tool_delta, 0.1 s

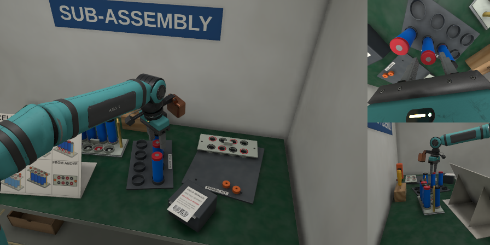R -83 646 791, 7 100 7, -68 0 74, 54. Camera 1587, 1 58 82, 100 -2 0

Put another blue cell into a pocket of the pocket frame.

R502500522500500500500
